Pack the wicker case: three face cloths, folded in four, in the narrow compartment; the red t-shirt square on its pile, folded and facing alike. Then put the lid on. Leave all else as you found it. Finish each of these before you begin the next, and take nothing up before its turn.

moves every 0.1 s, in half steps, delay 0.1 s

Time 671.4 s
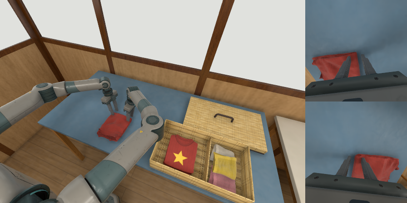C546 R457715412482598496460489409043e500632336 L426716426510598484541510591042e342639401

R499514498 L498514497
R499506498
hold
hold
L499502498
hold
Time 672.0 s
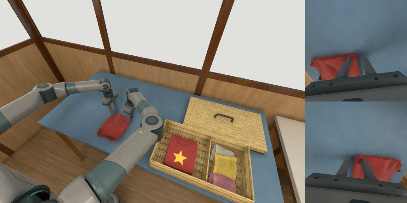C546 R457718412482598496460489409043e499633337 L426718426510598484541510591042e342640401

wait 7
R500500497500500500496 L499502498502500499496
hold
hold
L499502498
R499500498502500499496 L499502498500500500496
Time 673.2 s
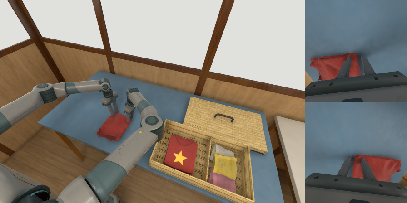C546 R457718412481598496460488409039e499634337 L426718426511598484541510591038e342640401

L498502497
R498500497502500499495 L498502497500500500495
R499500496 L496502495
R498500494500500500496 L496502495502500499496
R498502494 L495504494
